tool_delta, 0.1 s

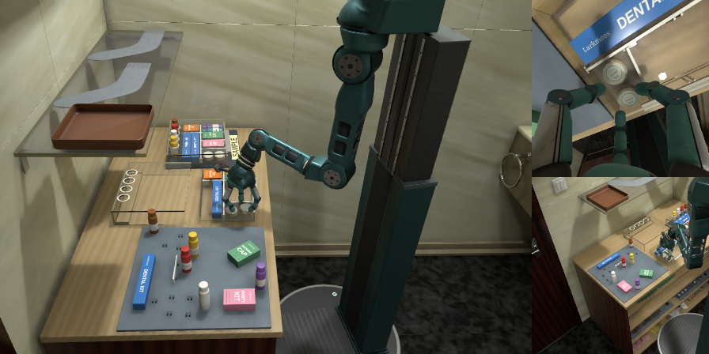R -46 958 1216, 1 100 0, 83 -1 56, 51, tips 0 -34 152, 29 17 152, -30 17 152. Base. Camera 1014, 2 57 82, 100 -4 0

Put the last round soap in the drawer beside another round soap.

R500500500500500500505t500498500i502501500m498501500
